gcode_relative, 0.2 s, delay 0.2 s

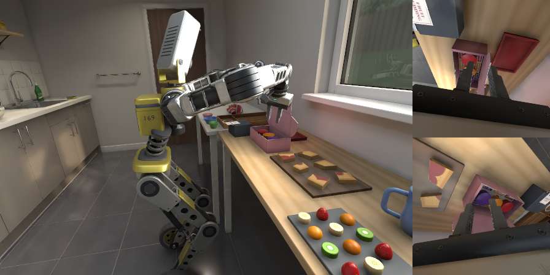R 459 -162 183, 8 36 -93, -70 68 21, 30. L 552 172 197, -1 -31 -95, 100 -6 1, 28. Base. Camera 59 -967 405, 12 94 -33, 99 -15 -5

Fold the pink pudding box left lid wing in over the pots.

T1 G91 G1 X2.3 Y-3.5 Z12.7 A5.8 B10.5 C-15.1 S30.3
T2 G91 G1 X0.7 Y0.3 Z0.2 A-0.1 B0.3 C0.2 S28.1
